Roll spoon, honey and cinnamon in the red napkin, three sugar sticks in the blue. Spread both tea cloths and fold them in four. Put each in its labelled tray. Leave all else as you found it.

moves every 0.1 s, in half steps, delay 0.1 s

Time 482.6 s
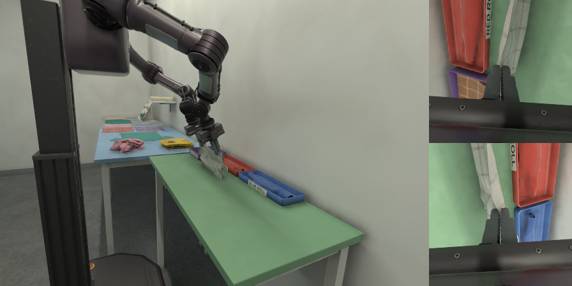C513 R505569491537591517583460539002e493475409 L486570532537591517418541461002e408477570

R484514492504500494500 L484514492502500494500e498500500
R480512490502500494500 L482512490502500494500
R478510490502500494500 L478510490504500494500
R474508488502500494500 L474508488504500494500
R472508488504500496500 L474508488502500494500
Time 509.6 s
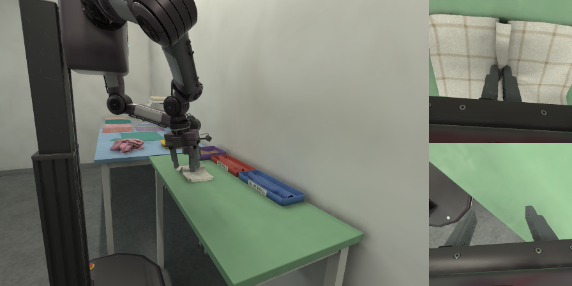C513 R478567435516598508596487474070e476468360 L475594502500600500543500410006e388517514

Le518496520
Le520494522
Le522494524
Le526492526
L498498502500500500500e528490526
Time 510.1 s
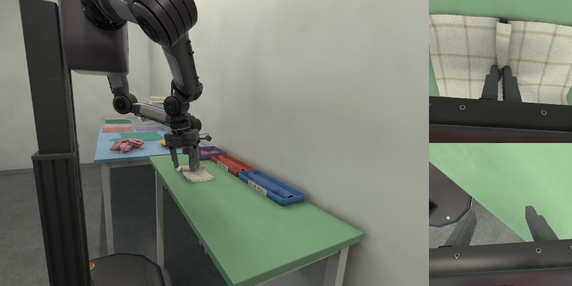C513 R478567435516598508596486474070e476468360 L475594502500600500543500410006e393516521

L500498500e530488526
Le532486528
Le534484532
Le536482534
Le536478534
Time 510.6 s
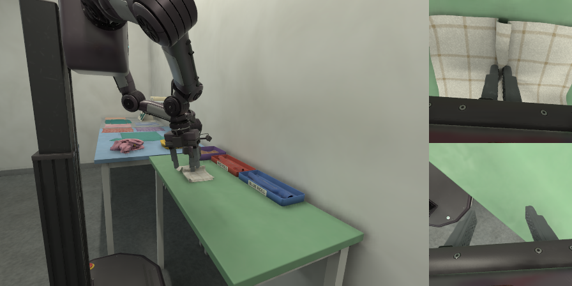C513 R478567435516598508596487474070e476468360 L475594502500600500543500410006e401512530

Le538476532
Le538474532
Le538470530
Le540468528
Le540466526
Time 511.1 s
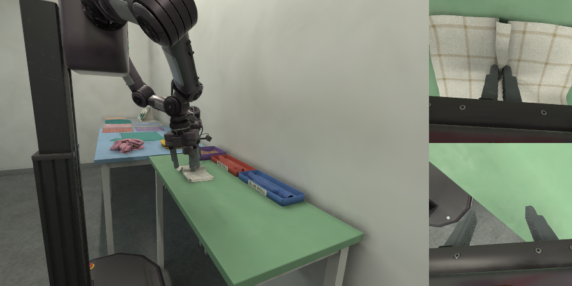C513 R478567435516598508596486474070e476468360 L475594502500600500543500410006e410504539

Le540466524
L498498500e540464522
Le540462518
Le540460514
Le540458510
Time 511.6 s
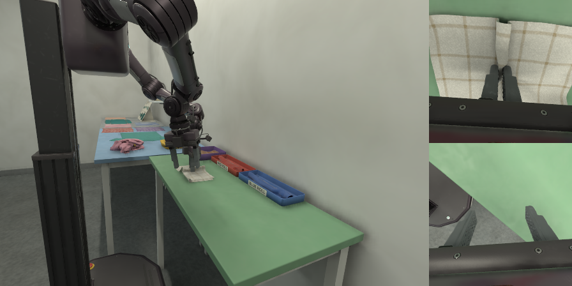C513 R478567435516598508596486474070e476468359 L475594502500600500543500410006e421494545

L498486500e530464510
L498462502e514474516
L496448502e504480518
L496446502
L496448504500504500500e508478516
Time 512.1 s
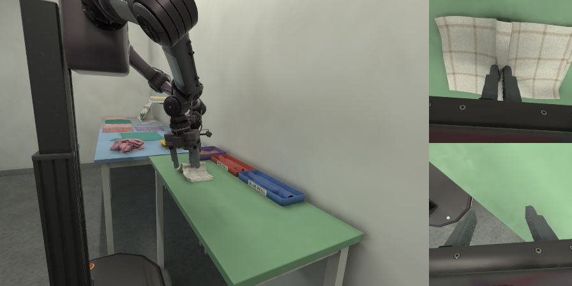C513 R478567435516598508596487474070e476468360 L475585502500600500543500410006e424487550

L494450506502510498500e508474520
L492450508502514498500e504474522
L490450512500514498500
L486456516500516498500
L484462518502516498500
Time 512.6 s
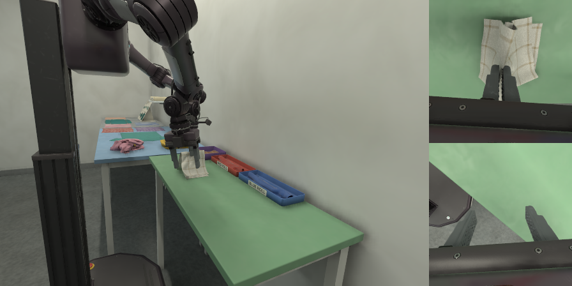C513 R478567435516598508596487474070e476468359 L473572504502600501533500406004e424481557

L484472518502518498500
L482480520504524498500e484494520
L476484522504528498500
L470486522504528498500
L468486526504528498500
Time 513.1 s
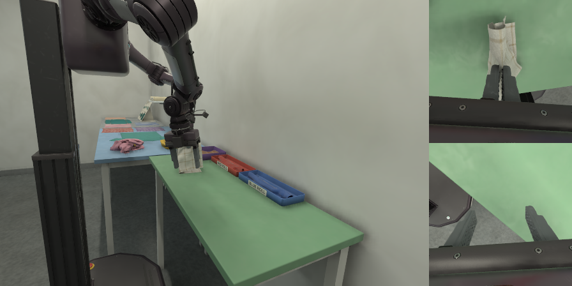C513 R478567435516598508596487474070e476468359 L468565510505600503512502401004e419478563

L462486528504530498500
L460488530504530498500
L458490530504528498500
L456490530504528498500
L454490530504528498500
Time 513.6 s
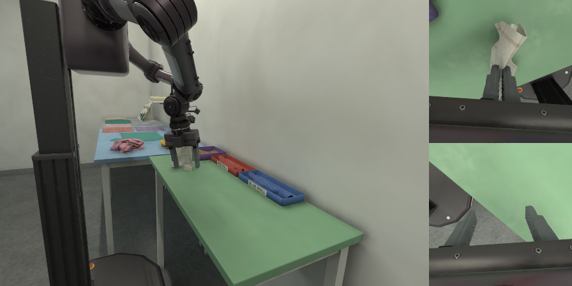C513 R478567435516598508596487474070e476468359 L458562517508600505484506401004e409474572

L452492530504528498500
L452494530504528498500
L454496528502528498500
L454498526502530498500
L454498526504528498500
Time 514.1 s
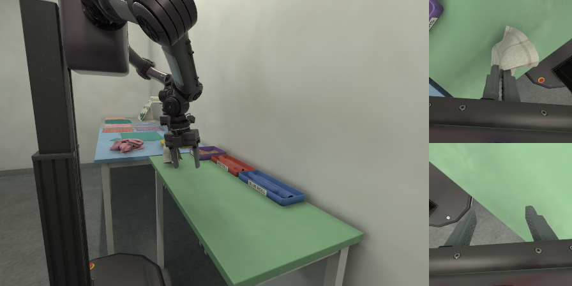C513 R478567435516598508596486474070e476468359 L445561526511599505458510410004e394469580

L452500526504526500500
L452500526504524500500e450474516
L448500528504524500500
L446502528502524502500
L444504528502526502500
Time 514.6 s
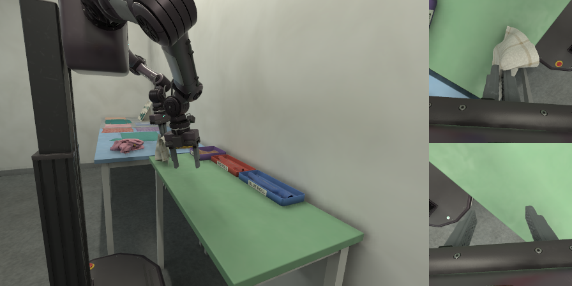C513 R478567435516598508596486474070e476468360 L432561533513599506437513423004e378462584

L444504526504526502500
L446504524504524502500
L448504522502524502500
L452504518502526500500
L456506512504526500500
